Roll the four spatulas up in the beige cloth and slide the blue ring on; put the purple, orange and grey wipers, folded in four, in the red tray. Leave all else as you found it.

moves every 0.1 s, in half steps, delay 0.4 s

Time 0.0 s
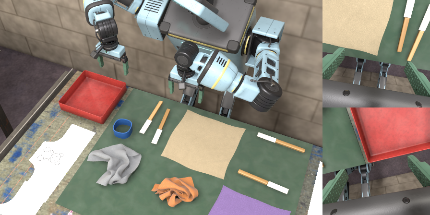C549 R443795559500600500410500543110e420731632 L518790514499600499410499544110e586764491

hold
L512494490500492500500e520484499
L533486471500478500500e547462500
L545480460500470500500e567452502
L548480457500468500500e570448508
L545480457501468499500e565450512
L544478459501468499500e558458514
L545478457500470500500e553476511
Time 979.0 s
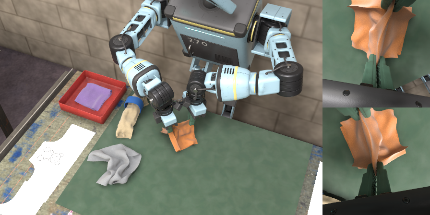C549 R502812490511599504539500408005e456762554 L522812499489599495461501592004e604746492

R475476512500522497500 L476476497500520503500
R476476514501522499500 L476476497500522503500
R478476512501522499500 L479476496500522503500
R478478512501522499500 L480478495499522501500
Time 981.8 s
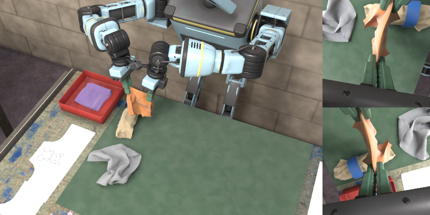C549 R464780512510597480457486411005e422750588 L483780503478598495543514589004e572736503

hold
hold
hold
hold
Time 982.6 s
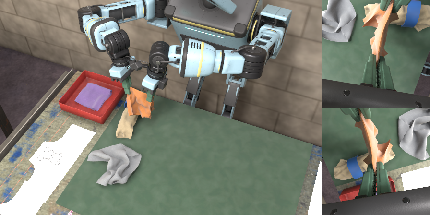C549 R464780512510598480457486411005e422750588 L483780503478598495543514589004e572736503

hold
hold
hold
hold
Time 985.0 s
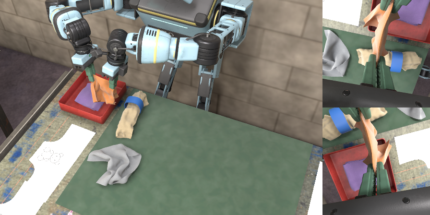C549 R425780531510597480457486411005e384750606 L445780521478598495543514589004e533736522

B500477500
B500480500
B500483500
B500488500
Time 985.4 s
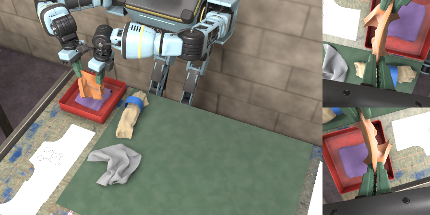C549 R412780537510597480457486411005e371750613 L432780528478598495543514589004e520736528

B500492500
hold
hold
hold
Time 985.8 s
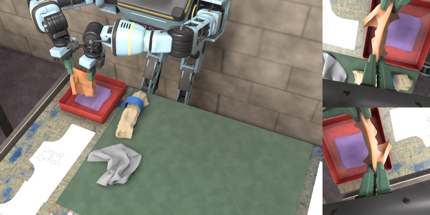C549 R404780541510597480457486411005e363750617 L423780532478598495543514589004e512736532

hold
hold
R496514499493500504500 L497514497492500503500
R494528495486502509500 L494528495485500505500
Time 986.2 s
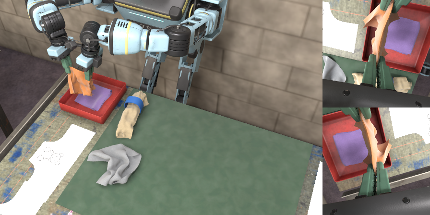C549 R402780542510597480457486411005e361750618 L421780533479598495543514589004e510736533

R494534495483502512500 L494532495480500506500
R493530496483502512500 L494532495480500506500
R493530496482502511500 L494532495480500506500
R493530493482502511500 L494530495482500508500
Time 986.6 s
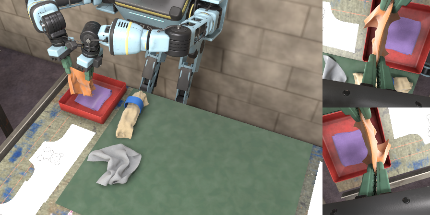C549 R402781542509597478457484411005e360751618 L421781532477597493543517589004e511736533

R493532493483502512500 L494532495480500506500
R494532495483500512500 L494532495482500505500e499500501
R493530496482500511500 L494530495480500506500e493496504
R494528497483502509500 L494528495480500506500
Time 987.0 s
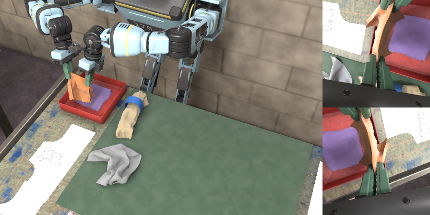C549 R400788540500594466458469415005e358755622 L420788531473594479541531586004e511737532

R497528497488502507500 L497528497486500506500
R499526499490500507500 L500526500490500505500
R499526501492500506500 L503524500492498503500
R500524503492500503500 L503524503492500503500
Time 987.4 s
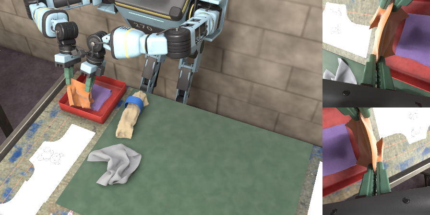C549 R399795539492588454461454420005e356759625 L418795530469588465539545580004e511737532

R500524503492500503500e496508510 L502524504492500503500
R502522504492500503500 L503524503493500504500
R503516508 L504518507
R508510515 L508510515
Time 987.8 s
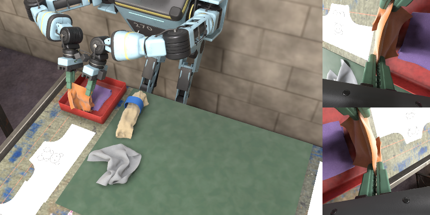C549 R398801539487584447463446424004e355762627 L418801529466584457537554576004e510739532

R508508518 L509506517
R508508518 L509506517
R509506517 L509506517e496492504
R509506517 L509506517
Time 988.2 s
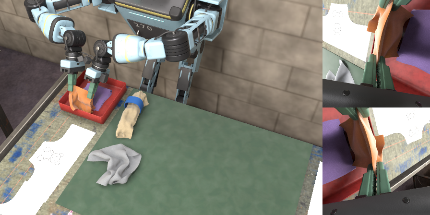C549 R399806540486581442464442427004e354764629 L419806530463581454536558573004e509741532

R506508517 L509506517
R508508518503500500500 L509508517501500499500
R508506518 L509508517
R508506515 L509506517
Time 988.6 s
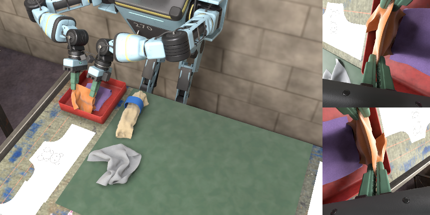C549 R401808544486581442464442427004e354765631 L420807534463581454536558573004e509740532

R505504510 L505504510
hold
hold
hold
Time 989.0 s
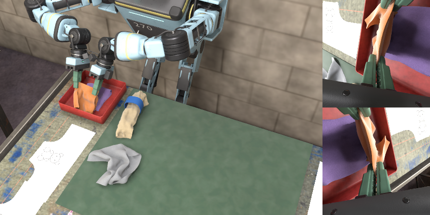C549 R403809548486581443464443426004e354766632 L422809538464581454536557574004e509740532

hold
R500500500 L501500501
R503506508501500499500 L505506510503500497500
R508512518506500497500 L509510517506500497500
R511514521508500497500 L509512520506500497500
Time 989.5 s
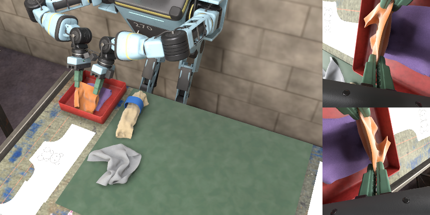C549 R403810549486581444464443426004e353766632 L423809539464581454536557574004e509740532

R509512520507502498500 L511514521506500497500
R509512520506502497500 L511514521507500496500
R509514520507500496500 L509514520508500497500
R508514518507500496500 L509514517508500497500
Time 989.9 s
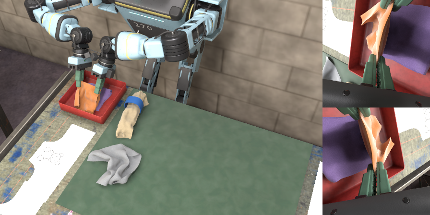C549 R405812552488583446464445425004e353767633 L424811542465583457537555575004e509741532

R506514514508500497500 L509514514507500496500
R505514513508500497500 L506514514507500496500
R505514513507500496500 L505514513508500497500
R506514514507500496500 L506514511508500497500
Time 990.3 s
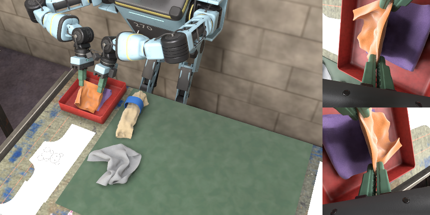C549 R407814556490586450462450422004e353768633 L426814546467586461538549578004e509743532

R507514512508500497500 L507514512508500497500
R506516511510500495500 L507514512510500495500e497506500
R506516511511500494500e500498497 L506516511511500494500e500506500
R505516513512500493500 L505518513512500493500
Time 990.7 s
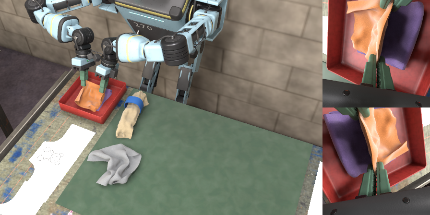C549 R408817558492589455461456419004e353769633 L427817549470589466539544581004e509745531

R505514510511500494500 L506516511512500493500
R503510506508500497500
L501502501503500500500
hold
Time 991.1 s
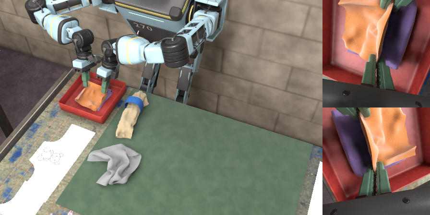C549 R409821561496593463459464416004e353769633 L429820552473593474541536584004e509747531

hold
R500500500500500500514 L500500500500500500514
R500500500500500500512 L500500500501500499512
R500500503501500499500 L501500501
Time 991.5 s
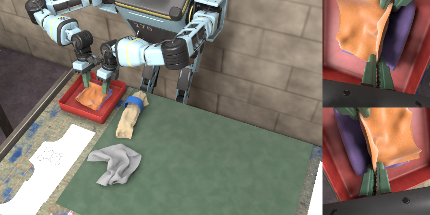C549 R410823562498594467458469414005e354769632 L430822553476594478542531586004e509749530

R500500503501500499506 L501500501501500499506
R501500501
R501500501503500500500 L500500503
R503496506504500498500 L503496506504500498500
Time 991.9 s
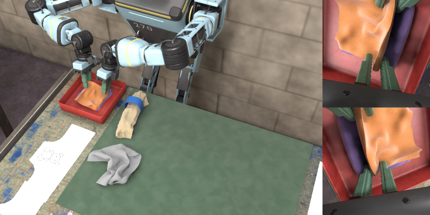C549 R410823563498595467458470414017e354769632 L430822553476595479542530586016e509749530

R506492508506500497500 L505492510507500498500
R506492511507500496500 L505490510508500497500
R505492510507500496500 L505492510507500496500
R503490511507500498500 L505492510506500497500
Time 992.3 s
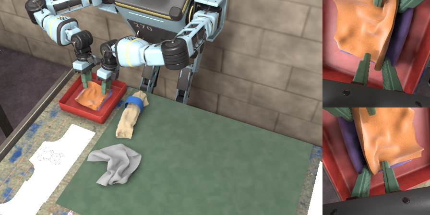C549 R410823563498595469458471414023e354769632 L430822554476595479542529586022e509749530

R505490510507500498500 L503490511506500497500
R507490510506500497500 L505490510506500497500
R505490510506500497500 L505490510506500497500
R503490508506500497500 L506490508506500497500
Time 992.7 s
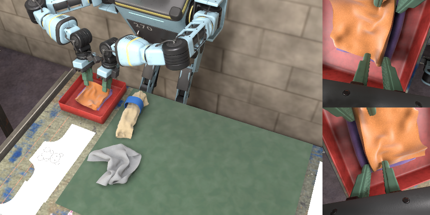C549 R411821565501596474457477413023e353768632 L431820556479597485543523587022e509749530

R503490508506500497500 L503490508506500497500
R505490510506500497500 L503490508506500497500
R503486508506500497500 L504486507506500497500
R496472502506500497500 L504472498506500500500
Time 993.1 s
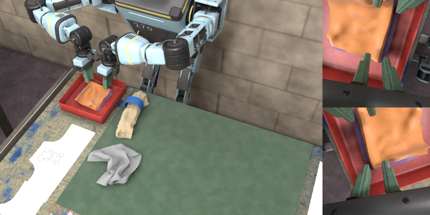C549 R412819568503598478457481412023e354767632 L432818558481598489543518588022e510748530

R489458495 L504458490506500500500e515478495
R487450493503500497500e500486500 L505450486e517472499
R486450495e499474504 L504450484503500500500e516476498
R484452496503500497500 L504450484504500498500
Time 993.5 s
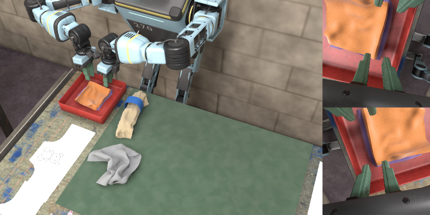C549 R413815569505598482457486411023e353766632 L433815560483598493543514589022e510748530

R484448493503500497500 L504448484
R486452495503500497500 L505454486503500500500
R487452493501500499500 L504452484503500500500
R493472496501500499500 L503470491
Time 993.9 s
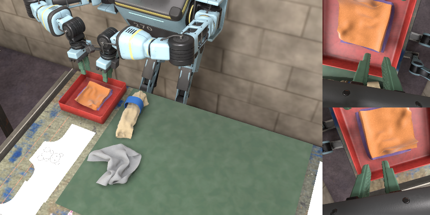C549 R410804568507598484456488411023e353762633 L434804557483598496544511589022e514743529

hold
hold
R500500500
hold
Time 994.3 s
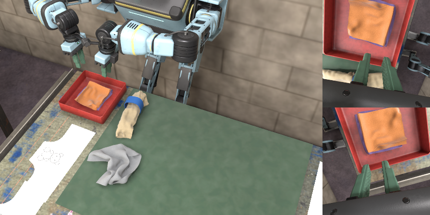C549 R407794567509599486456491411023e353757633 L435793553483599498543509590022e517739529

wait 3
L512500467501496499500
L525500435503492497500
L530502424506490497500e541504486
L530502424506492497500
L529500425503492497500
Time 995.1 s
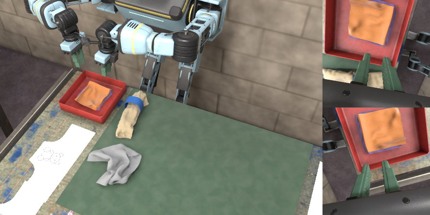C549 R407794567509599486456491411023e353756633 L435793553484599498544509590022e517739529

L529500428503490497497
L529500428504490496500
L529500425504492496500
L530500424503490497500
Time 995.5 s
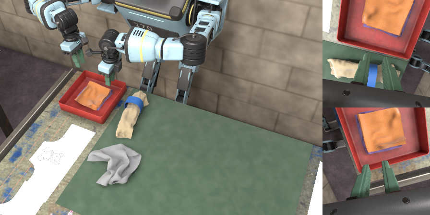C549 R407794567509599486456491411023e353756633 L441793538486599500538505592022e525740526

L529502428503490497500
L533512427500488497500e515508495
L533524427499484499497e521510495
L534530425500482500500e520514494
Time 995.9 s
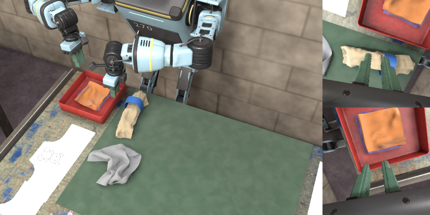C549 R407794567509599486456491411023e353756633 L448793521489599503532501595019e531743524

L537530425500482500497
L537530425500482500500
L536528427497482500500
L536530427499482499500
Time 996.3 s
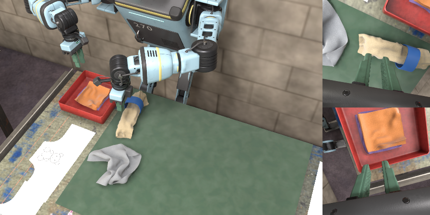C549 R407794567509599486456491411023e353756633 L454796505490599503522500598018e535746523

L534530425500482500497
L534530425499482501500
L532526431497482500500e484510499
L521516457
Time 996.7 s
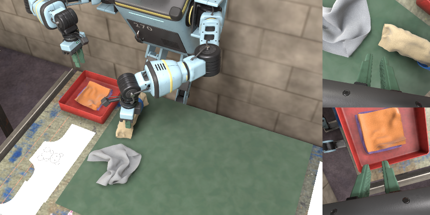C549 R407794567509599486456491411023e353756633 L463802488489599501508500600015e538750522

hold
R500500500
hold
hold
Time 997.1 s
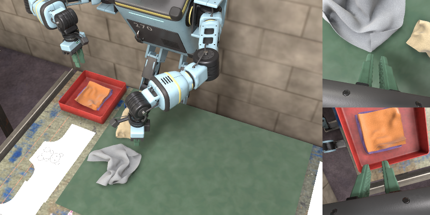C549 R407794567509599486456491411023e353756633 L470809472489599500494499600012e536754521

hold
L487524488501494499496
L474548475501490496488
L468552476500490494500
L472544477498490496500
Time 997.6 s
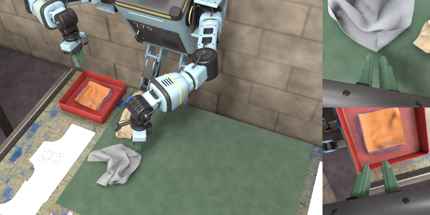C549 R407794567509599486456491411023e353756633 L471810470489599499493500600012e536754521

L481538482
L491526492
L497518497500498500500
L500516500
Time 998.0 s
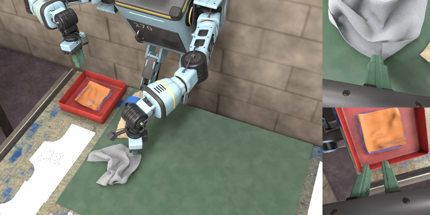C549 R407794567509599486456491411023e353756633 L467817466492600500488499599000e524760523

L499516501
L501514499
L500512500
L500508500
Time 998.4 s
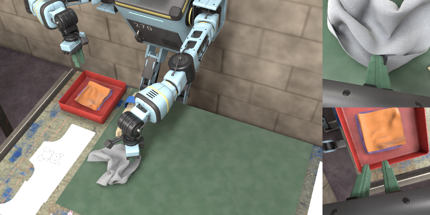C549 R407794567509599486456491411023e353756633 L465824464493600499484499599000e514765527

hold
L500500500
hold
hold
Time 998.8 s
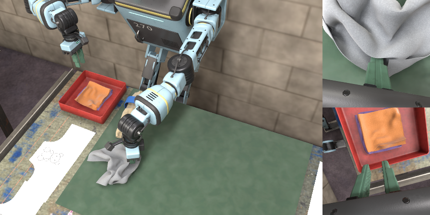C549 R407794567509599486456491411023e353756633 L464827464493600499484499599000e514766527

L497500506
L496500513
L496500513
L496500513
L495500514
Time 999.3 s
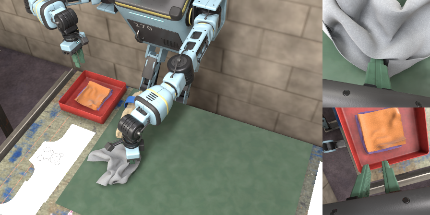C549 R407794567509599486456491411023e353756633 L464827464493600499484499599000e514767527

L496500516
L496500516
L498500514
L500500514
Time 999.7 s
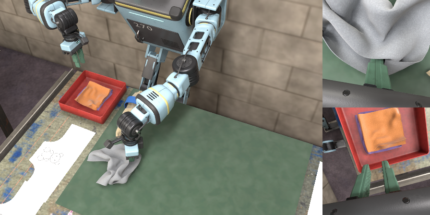C549 R407794567509599486456491411023e353756633 L463827467493600499484500599000e518766525

L502498516
L505498515e520488494
L505498515
L505498515
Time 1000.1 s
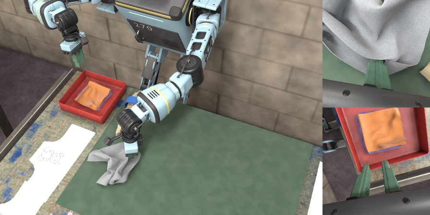C549 R407794567509599486456491411023e353756633 L463827471493600499484500599000e522765524

L505498515
L505498515
L503498514
L502498510
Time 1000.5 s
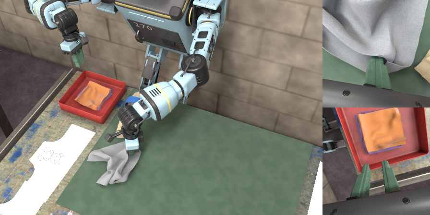C549 R407794567509599486456491411023e353756633 L463827474493600499484500599000e527763522

hold
hold
hold
hold
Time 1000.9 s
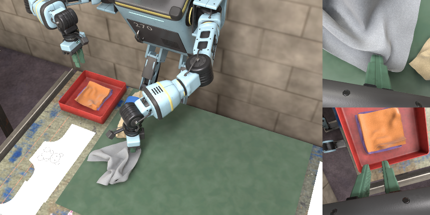C549 R407794567509599486456491411023e353756633 L464826477493600499484500599000e531762522

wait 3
L500492503500500497514
L502484507500500494510
L503480508
L503482508501500496507
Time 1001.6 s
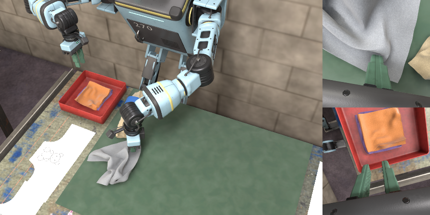C549 R407794567509599486456491411023e353756633 L464826477493600499484500599000e532762522

L505488513
L503496520500500500512
L505498521500500500500
L504498523500500500510
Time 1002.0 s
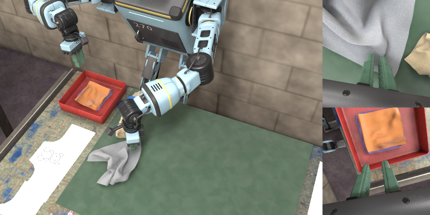C549 R407794567509599486456491411023e353756633 L465823479495600499484500599011e532760522

L504498523
L503500520
L502506513e504496498
L502512504e500496500
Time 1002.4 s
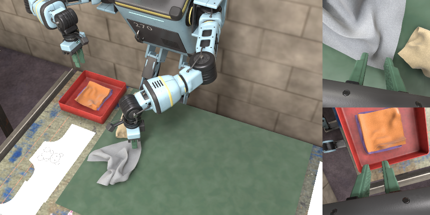C549 R407794567509599486456491411023e353756633 L466822483496600499484500599037e534759521

L500512500e497500500
L500512500e500506500
hold
L500502500
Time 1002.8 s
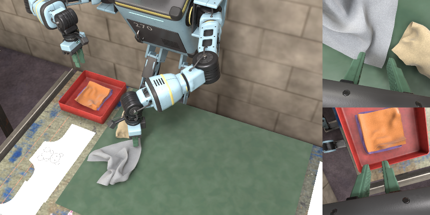C549 R407794567509599486456491411023e353756633 L466823487496600499484500599040e537758521

hold
hold
L500506500
L501510501501500499497
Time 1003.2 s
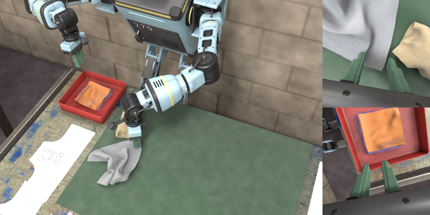C549 R407794567509599486456491411023e353756633 L466825487496600499484500599040e537759521

L501512501
L500512503500500497500
L500512503500500497497
L500512503
hold
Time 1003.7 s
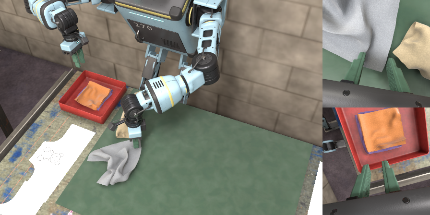C549 R407794567509599486456491411023e353756633 L466826487497600500484500599037e537759521

hold
hold
L501506499500500500497
L501506499500500500495
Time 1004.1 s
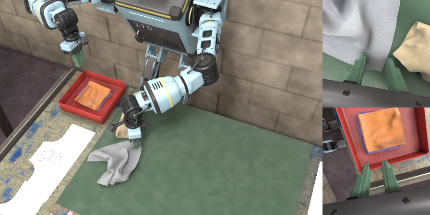C549 R407794567509599486456491411023e353756633 L466828487498600500484500599034e536760521

L500506497
L501506496503500500497
L501506496
L501506496500500500497
L501506496500500500500
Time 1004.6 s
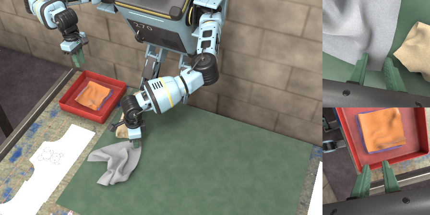C549 R407794567509599486456491411023e353756633 L466828487498600499484501599030e536760521

L501506496500500500497
L501506496
L501506496500500500497
L503506494
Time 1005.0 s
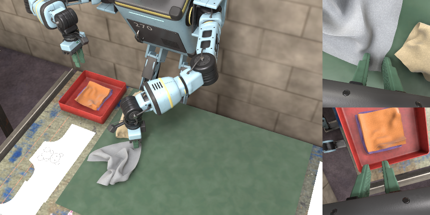C549 R407794567509599486456491411023e353756633 L466828486498600500484500599023e535761521

L501506496
L501506496
hold
hold
